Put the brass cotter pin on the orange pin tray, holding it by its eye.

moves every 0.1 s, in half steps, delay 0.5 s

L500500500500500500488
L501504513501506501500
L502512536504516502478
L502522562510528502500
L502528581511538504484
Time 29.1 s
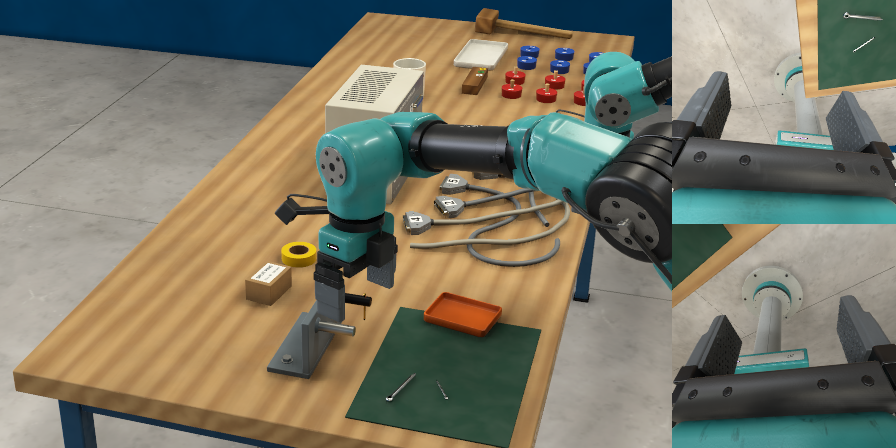C527 R604697651501600500562500578094 L507687562500600500562499578094

L506532591512544505500
L507534595514544504485
L506536594514544504500
L506538594514546504486
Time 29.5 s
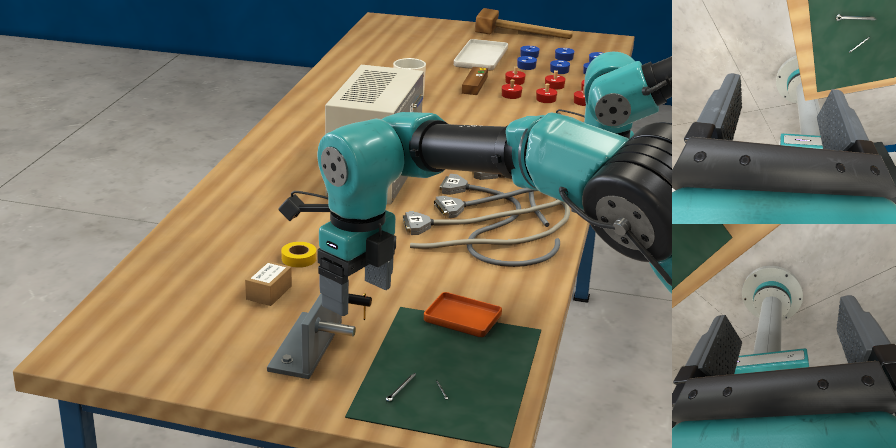C527 R604697651501600500562500578094 L508689567500600503569498573070

L506538591514544504500
L507540590514544504485
L507542590515544505500
L507542587515544505486
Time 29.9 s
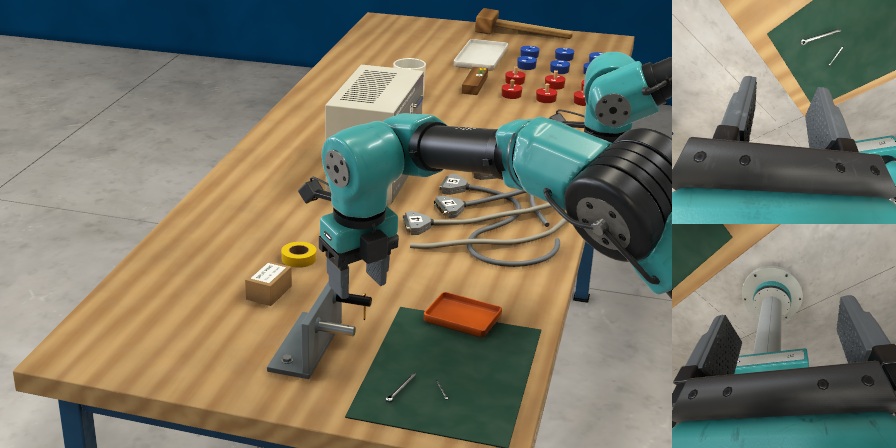C527 R604697651501600500562500578094 L508696587499599513588495547047

L509546588514544504500
L510548587514544504500
L508542573511536504500
L507532553508528503500
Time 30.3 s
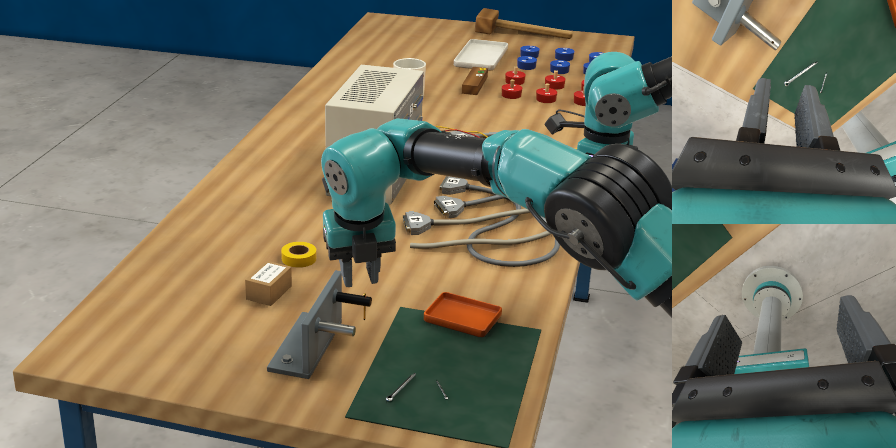C527 R604697651501600500562500578094 L509705607502597522599494514023

L504518529507516502500
L499508511
hold
L500500500500500500500
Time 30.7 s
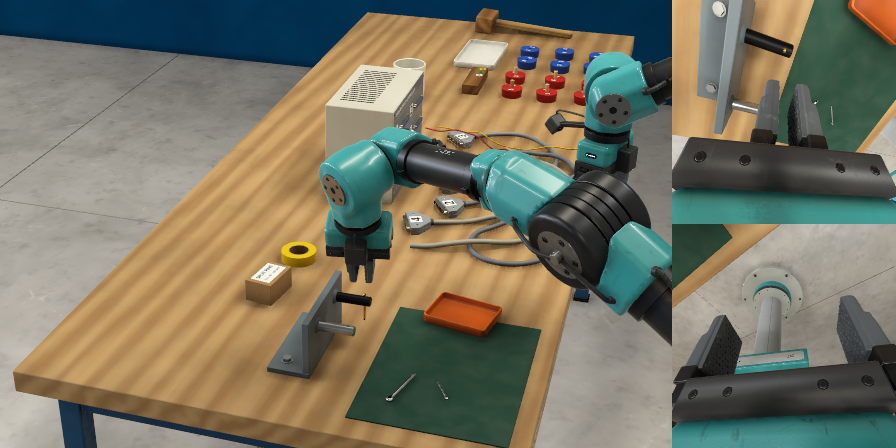C527 R604697651501600500562500578094 L511714626508595530598498480013

hold
L501512507
L505532517
L506542522
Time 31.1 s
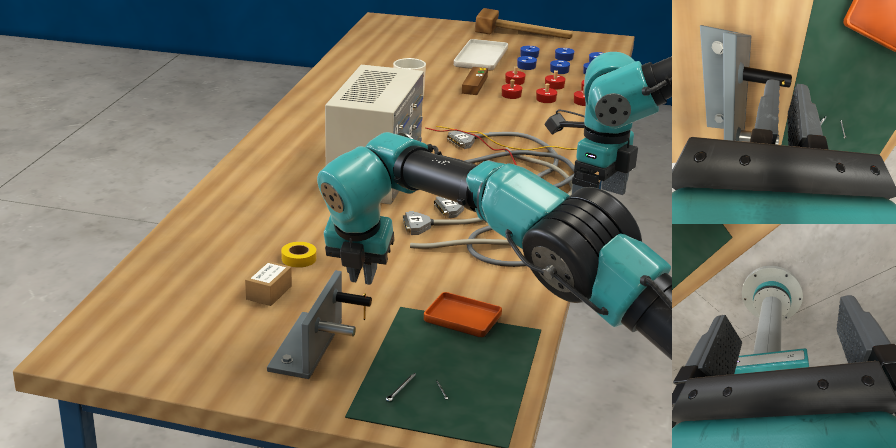C527 R604697651501600500562500578094 L512718631510594533596500471013

L506536519
L504524510500502500500
L502514506
L500508503
hold
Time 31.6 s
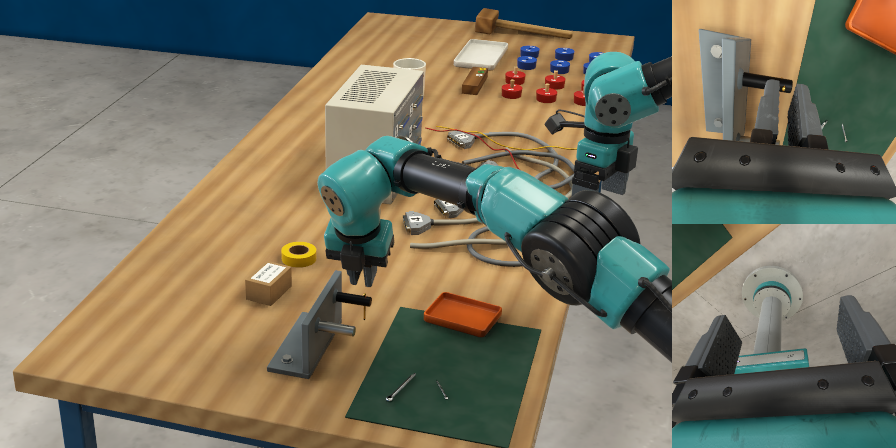C527 R604697651501600500562500578094 L512721633510594533596500470013

hold
L503502500
L503502500500500500487
hold
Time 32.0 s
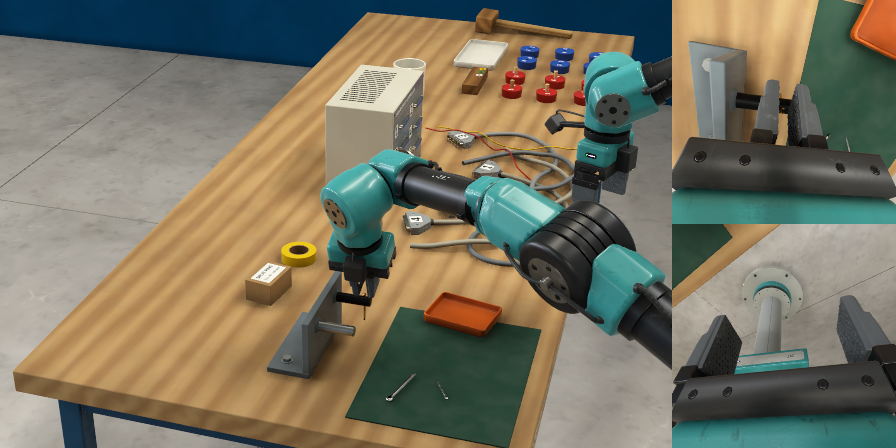C527 R604697651501600500562500578094 L513727636511594533595500470013

hold
hold
hold
hold
L501492501
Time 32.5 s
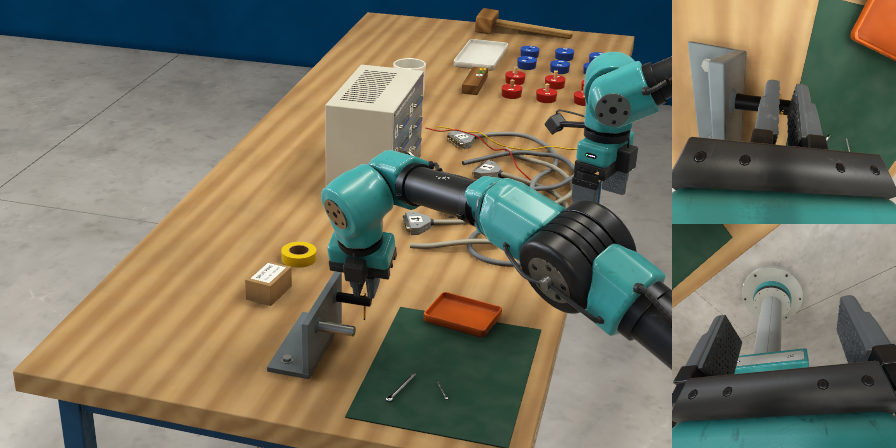C527 R604697651501600500562500578094 L513727636510594533595500470012

L501482501
L500466500
L500454500
L500444500
L503442500500498500500
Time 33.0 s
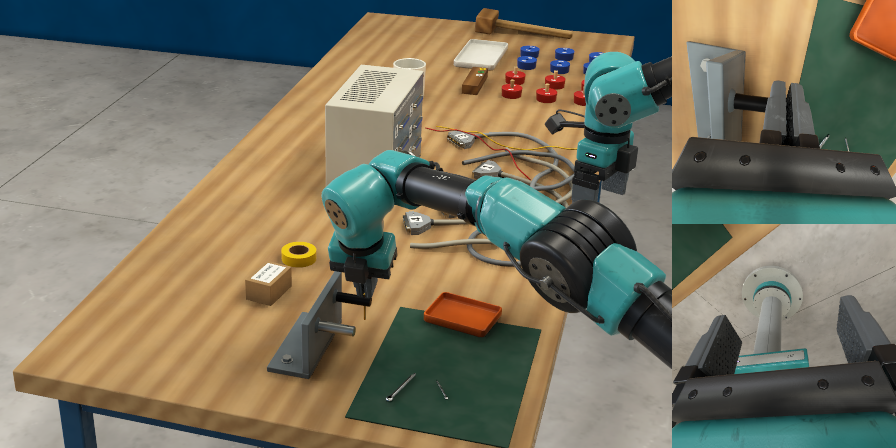C527 R604697651501600500562500578094 L513727636510594532595500470003

L517456504494490500500
L536470508490478498500
L564490515486468499500
L582502518483460499500
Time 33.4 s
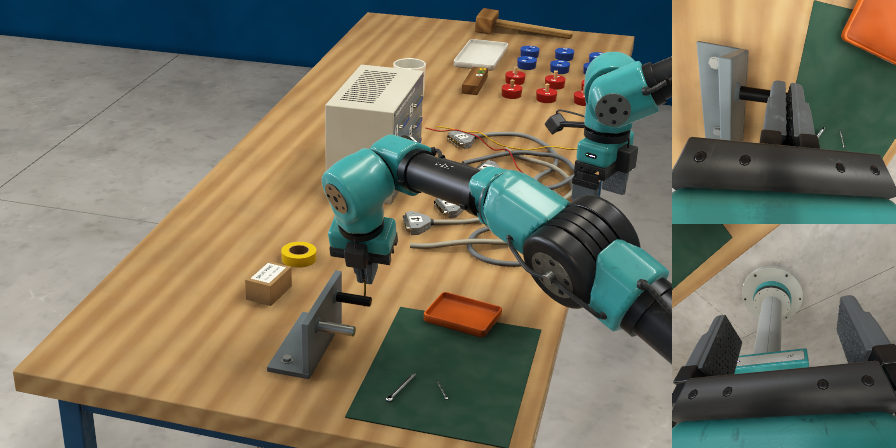C527 R604697651501600500562500578094 L513719636510594533595500470003

L592516523480458499500
L592526520480456499500
L588536518482456497500
L582546518482456497500
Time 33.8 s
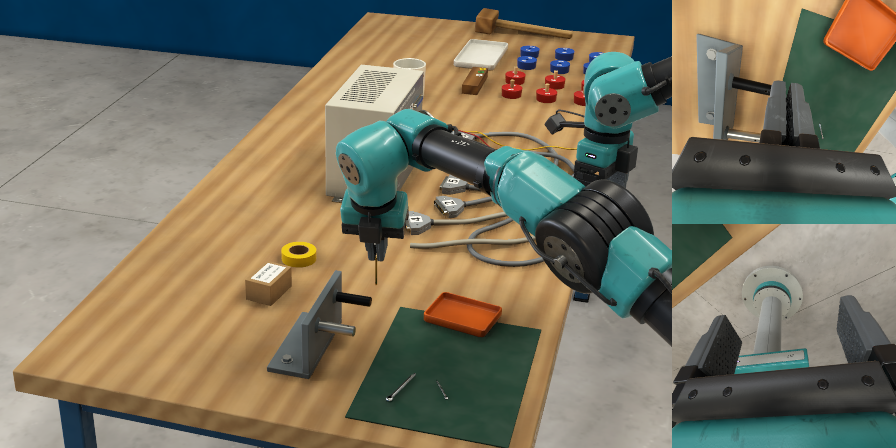C527 R604697651501600500562500578094 L519711637508595529598498481003

L576560516480456499500
L560568511482458497500
L538560507487468498500
L517544504492478499500
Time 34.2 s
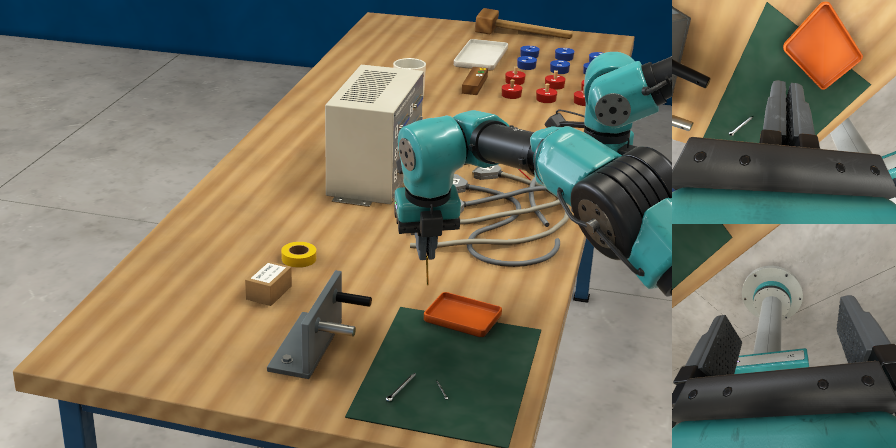C527 R604697651501600500562500578094 L538715642501599517599497513003

L503522500
hold
L499498499499500499500
hold
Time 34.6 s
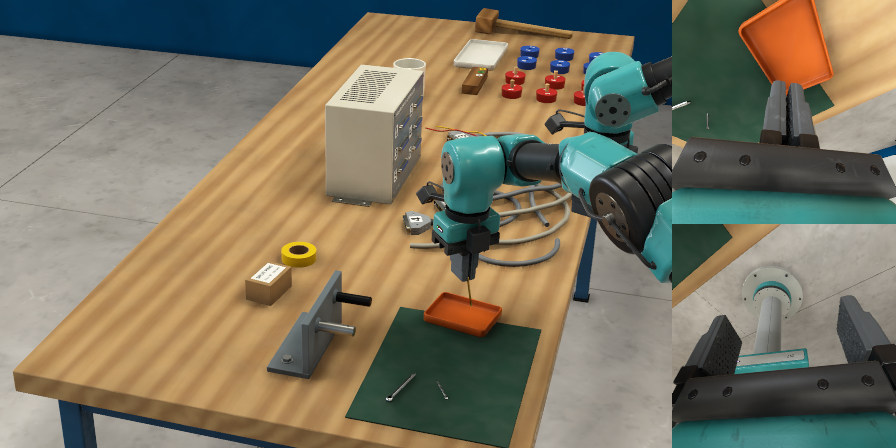C527 R604697651501600500562500578094 L553728645500600503590499544003

L500500500500500500500
hold
hold
L499508499
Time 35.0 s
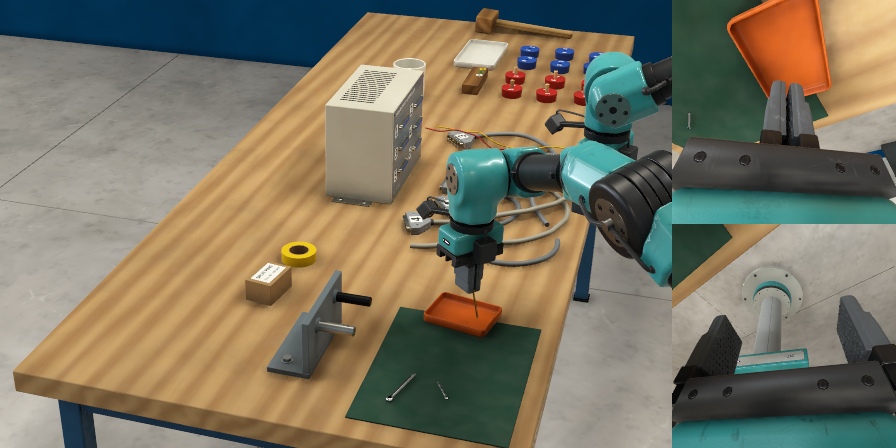C527 R604697651501600500562500578094 L554732645500600500586500550003

L499516496
L499522499
L496520504
L494516511
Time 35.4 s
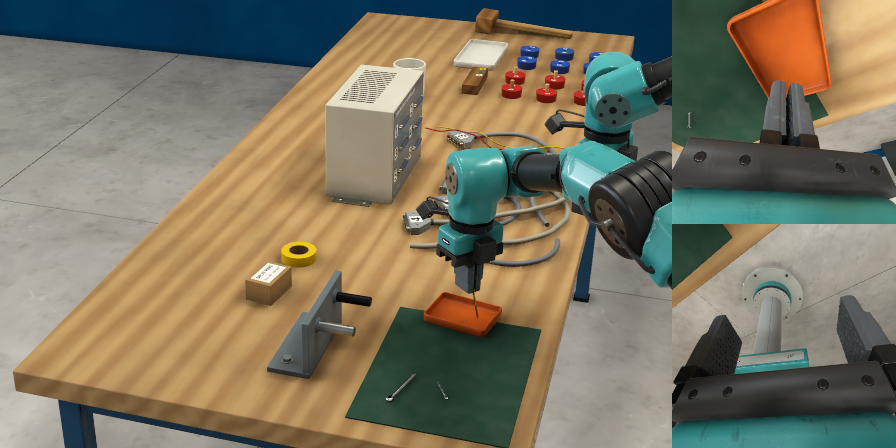C527 R604697651501600500562500578094 L554732645500600500586500550003

L492510515
L490510519
L489512518
L490518519
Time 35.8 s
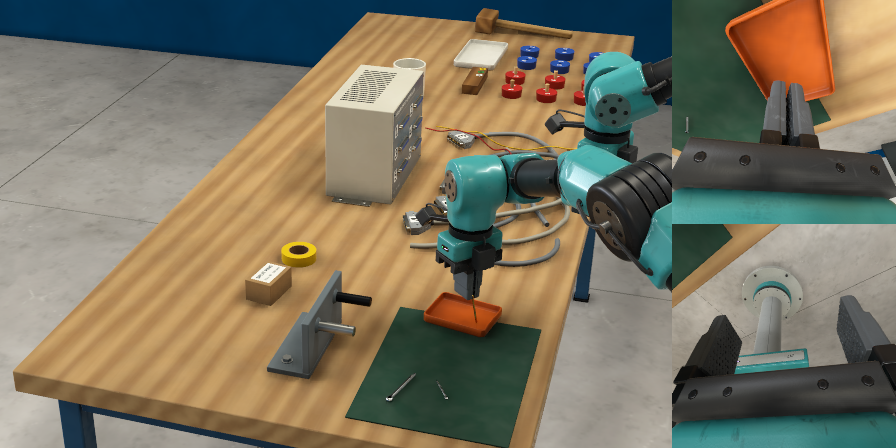C527 R604697651501600500562500578094 L554736645500600500586500550003

L490522516
L495530510
L498536504
L500530500
